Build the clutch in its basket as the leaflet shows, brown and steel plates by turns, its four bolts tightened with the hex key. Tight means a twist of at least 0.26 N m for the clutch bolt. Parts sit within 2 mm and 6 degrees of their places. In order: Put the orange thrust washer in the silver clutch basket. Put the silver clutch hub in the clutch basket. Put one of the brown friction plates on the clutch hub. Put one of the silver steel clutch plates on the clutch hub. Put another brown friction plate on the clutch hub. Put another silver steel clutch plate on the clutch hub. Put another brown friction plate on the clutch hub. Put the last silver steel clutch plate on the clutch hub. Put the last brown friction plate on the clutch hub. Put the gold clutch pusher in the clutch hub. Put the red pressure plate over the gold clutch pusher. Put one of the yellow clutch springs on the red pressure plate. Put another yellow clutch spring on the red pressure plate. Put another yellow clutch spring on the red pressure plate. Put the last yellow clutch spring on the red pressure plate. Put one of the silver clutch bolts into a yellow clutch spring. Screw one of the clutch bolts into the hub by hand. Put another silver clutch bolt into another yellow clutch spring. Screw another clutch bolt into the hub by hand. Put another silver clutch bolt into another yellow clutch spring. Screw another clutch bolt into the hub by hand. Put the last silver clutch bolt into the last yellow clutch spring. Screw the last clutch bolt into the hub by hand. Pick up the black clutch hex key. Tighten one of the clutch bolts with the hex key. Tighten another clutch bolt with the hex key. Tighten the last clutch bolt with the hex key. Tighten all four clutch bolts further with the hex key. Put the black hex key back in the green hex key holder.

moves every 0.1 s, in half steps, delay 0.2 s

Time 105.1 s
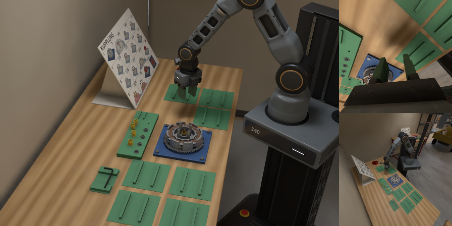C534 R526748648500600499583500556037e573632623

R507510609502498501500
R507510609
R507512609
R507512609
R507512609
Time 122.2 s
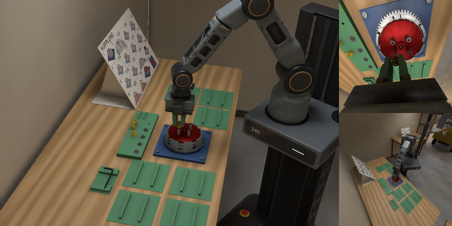C534 R517746594500600500598500480017e570631599

R500510500
R500510500
R500510500
R500510500
R500510500
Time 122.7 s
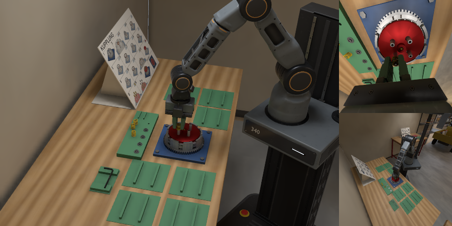C534 R517749594500600500598500480017e568632599

R500510500
R500510500
R500510500
R500510500
R500510500
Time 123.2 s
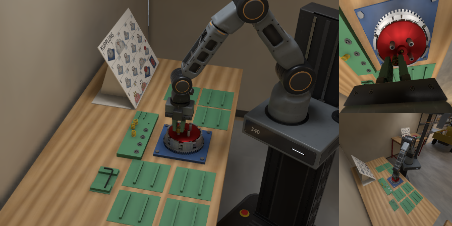C534 R517752594500600500598500480017e566634599

R500508500
R500504500
hold
hold
R500502500500500500507
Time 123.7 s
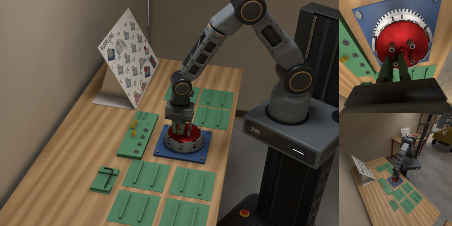C534 R517753594500600500598500480016e565635599

hold
hold
hold
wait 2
R500490500
R500472500
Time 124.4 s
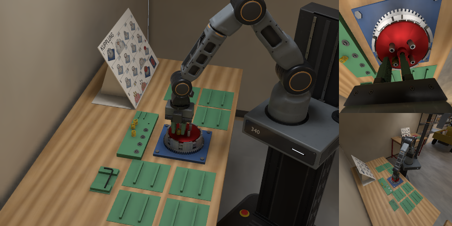C534 R517754594500600500598500480024e565635598

R486462510
R463466525
R441480540500500500503
R428500551
R422514557
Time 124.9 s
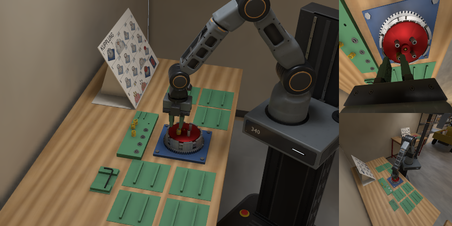C534 R513747596500600500598500480024e568633600

R419518558
R418518555500502500500
R420518556
R423522553500500500500
R429524549
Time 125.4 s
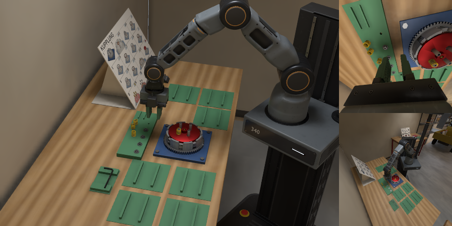C534 R490750613500600500598500479027e553647609

R449528535
R474532518
R492526505
hold
hold
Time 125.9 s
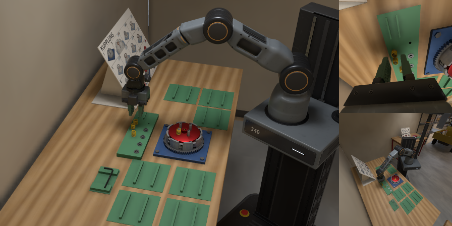C534 R476757622501600500598499479027e545660613

hold
hold
hold
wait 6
R499514497
R497528497
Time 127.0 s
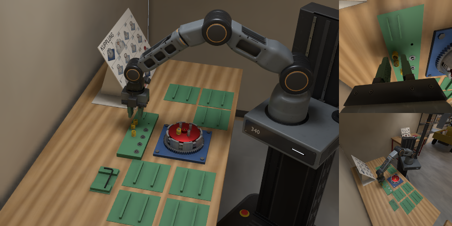C534 R476758622500600500598500479027e545660613

R497530497
R498524499
R500514500
hold
hold
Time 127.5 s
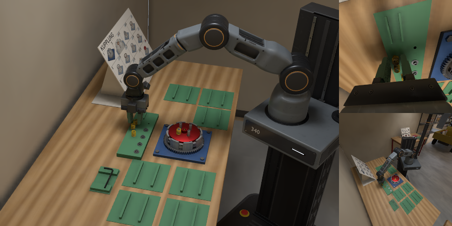C534 R476764622500600500598500479027e543664613

R502500501500500500487
hold
R500500500
hold
hold
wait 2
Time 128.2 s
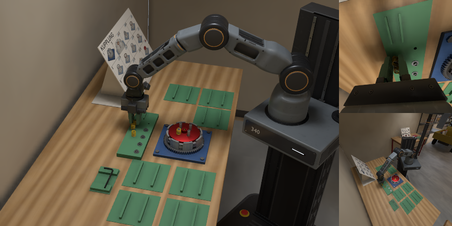C534 R476764622500600500598500479016e543664613

hold
R500482500
R503462499
R513442494
R528434487
R555446477
R579466469
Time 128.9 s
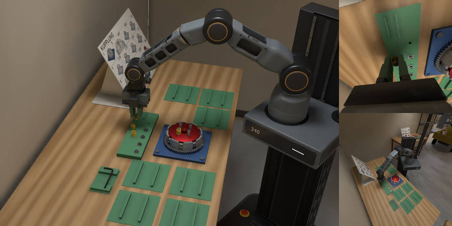C534 R479753620500600500598500479016e548655612

R590476464
R590478464
R590478464
R590478464
R590480463
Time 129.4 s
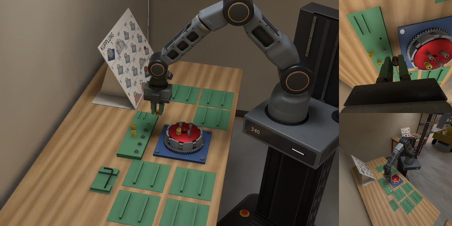C534 R499746612500600500598500479016e560640608

R588482464
R583486466
R574494472
R547510481
R520522492
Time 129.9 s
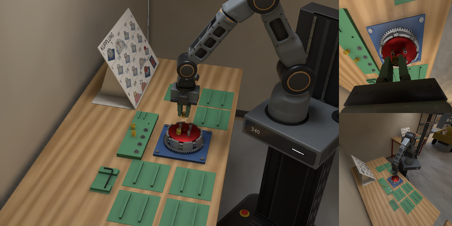C534 R525742602500600500598500479016e578626603

R505518498
hold
R500500500
hold
hold
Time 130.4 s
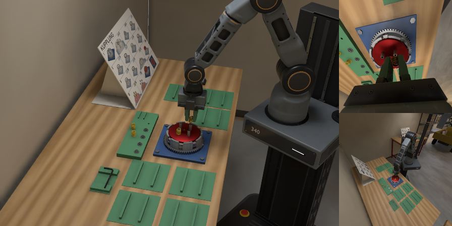C534 R528745601500600500598500479016e578626602

hold
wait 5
R500502500
R501506498
R501510498
R500510500502498501500
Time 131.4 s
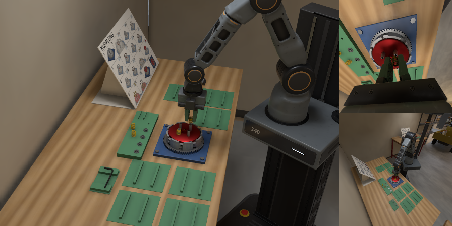C534 R527745601500600500598500479016e577627602

R499510502
R500510500
R500510500
R500510500
R500510500
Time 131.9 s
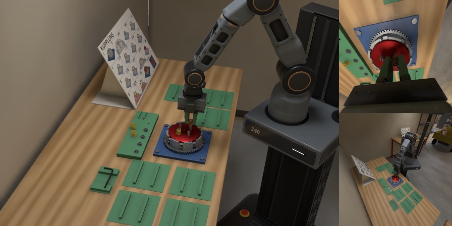C534 R527748601500600500598500480016e575628602

R500510500
R500510500
R500510500
R500510500
R500510500
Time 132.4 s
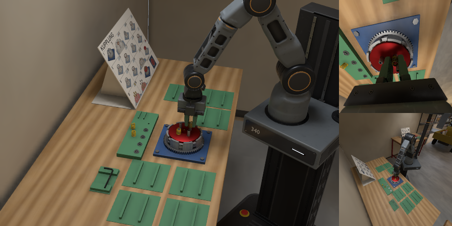C534 R527751601500600500598500480016e572629602

R500510500
R500510500
R500506500
hold
R500502500
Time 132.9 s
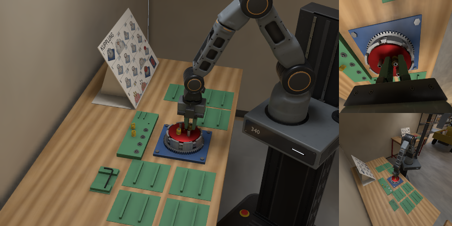C534 R527754601500600500598500480016e571631602

hold
hold
R500502500500500500508
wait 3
R500500500
hold
R500488500
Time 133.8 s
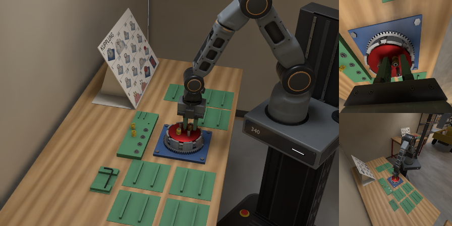C534 R527754601500600500598500480024e570631602

R500470500
R481462506
R448466513
R418482521500500500503
R403502526
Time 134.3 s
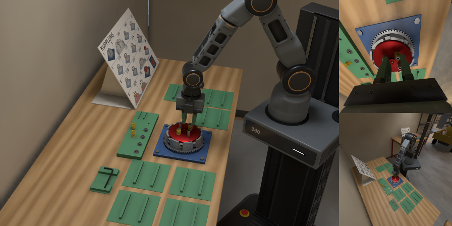C534 R524748602500600500598500480024e574629602

R399514527500502500500
R397516526
R398518529
R398518529
R401518526
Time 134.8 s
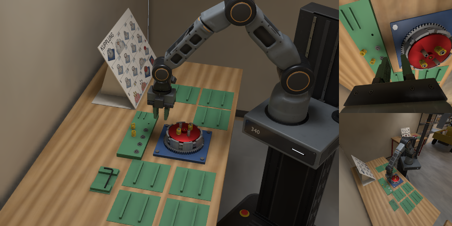C534 R498749609500600500598500479027e561639605

R406522523
R429528519
R462534510
R486528503499500502500
hold
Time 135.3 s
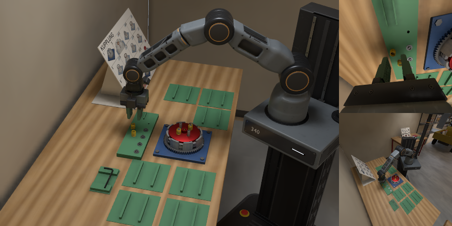C534 R475755615501600500598500479027e546658609

hold
hold
hold
hold
hold
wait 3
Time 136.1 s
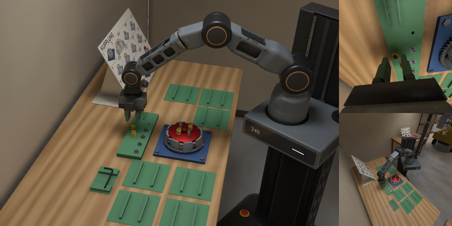C534 R474758615500600500598500479027e545661609

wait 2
R499514497
R499528497
R499532497
R500526500
R500514500
hold
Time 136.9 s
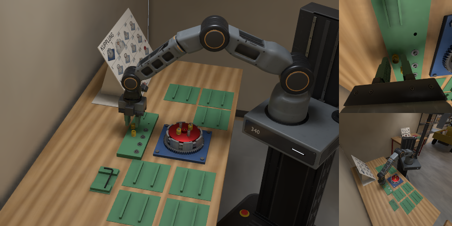C534 R474764615500600500598500479027e543665609

hold
R500500500500500500487
hold
hold
hold
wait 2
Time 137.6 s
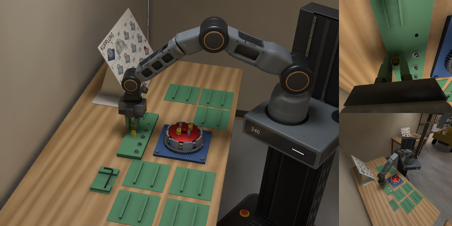C534 R474764615500600500598500479017e543665609

R500500500500500500497
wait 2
R503482499
R508464495
R531454486
R554452475
R572456467
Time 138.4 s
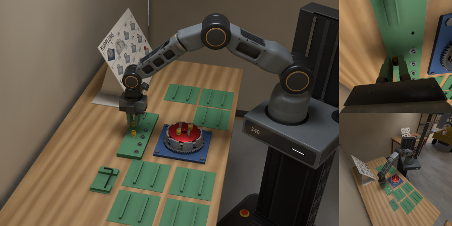C534 R475759614500600500598500479016e544662609

R583462464
R586466463
R586468461
R586468461
R586466461
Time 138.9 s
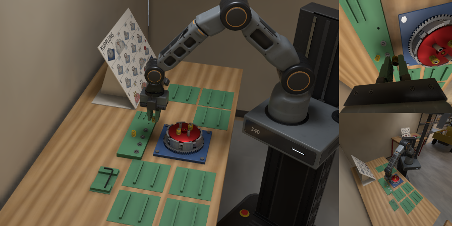C534 R498748604499600500598501479016e560639604

R586466461
R584470462
R574486467501498498500
R561504473
R535520485
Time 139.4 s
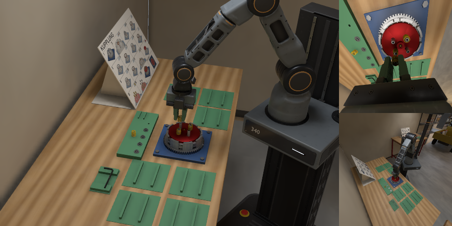C534 R521740594499600500598501480016e577627599

R512528496
R500520500
hold
R500500500
hold
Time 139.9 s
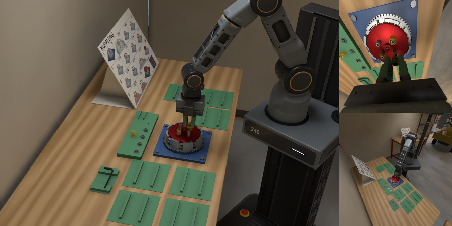C534 R525745592500600500598500480016e576627598

R500500500
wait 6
R500502500
R500506500
R500510500
R500510500
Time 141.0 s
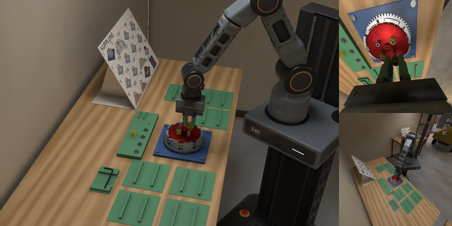C534 R526745592500600500598500480016e576627598

R500510500
R500510500
R500510500
R500510500
R500510500
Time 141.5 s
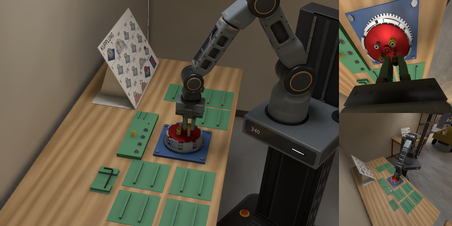C534 R526748592500600500598500480016e574629598

R500510500
R500510500
R500510500
R500510500
R500510500
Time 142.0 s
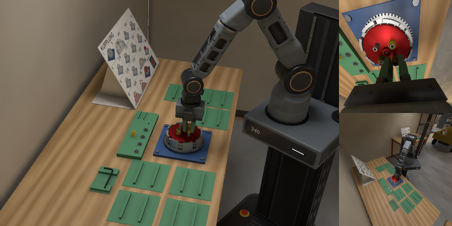C534 R526750592500600500598500480016e572630598

R500510500
R500500500
hold
hold
hold
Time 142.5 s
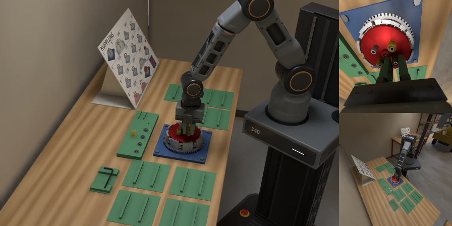C534 R525752592500600500598500480016e571631598

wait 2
R500498500
R500490500
R500482500
R500476500
R500476500
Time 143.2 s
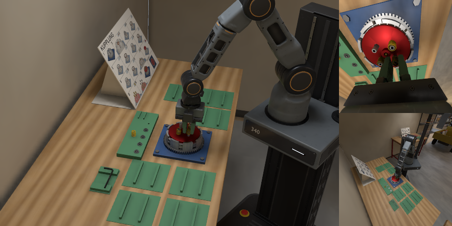C534 R526751592500600500598500480016e572630598

R500478500
R500480500
hold
hold
hold
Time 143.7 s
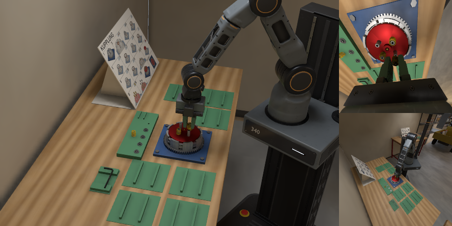C534 R526745592500600500598500480016e576627598

hold
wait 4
R500506500
R500510500498502499500
R498510499
R500508500500500500500
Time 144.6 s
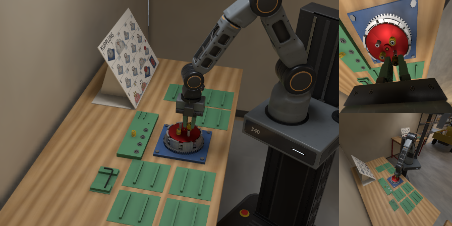C534 R526746592500600500598500479016e575628598

R500510500
R500510500
R500510500
R500510500
R500510500
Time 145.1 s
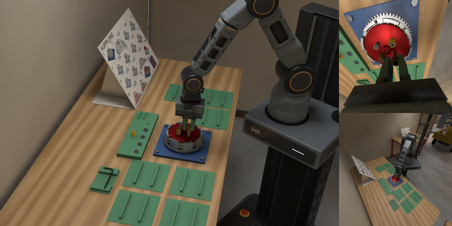C534 R525749592500600500598500479016e573629598

R500510500
R500510500
R500510500
R500508500
R500508500
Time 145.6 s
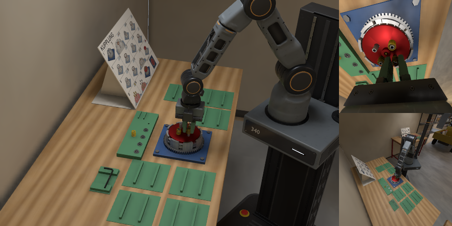C534 R525751592500600500598500479016e572630598

R500510500
R500508500
hold
R500500500
hold
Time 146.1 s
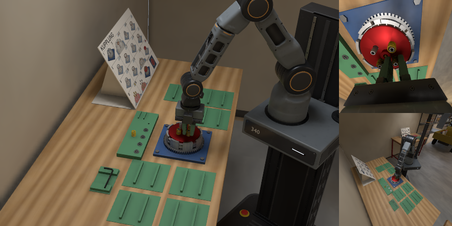C534 R526753592500600500598500479016e570631598

hold
R500500500500500500507
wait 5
R500490500
R500472500
R483462505
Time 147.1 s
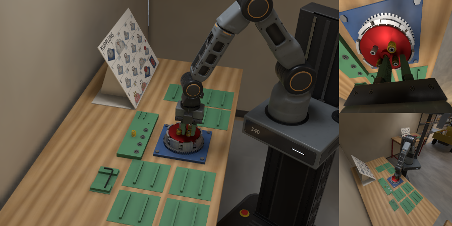C534 R525753592500600500598500479023e570632598

R454466511
R424482517500500500503
R409502522
R404514523
R403518522
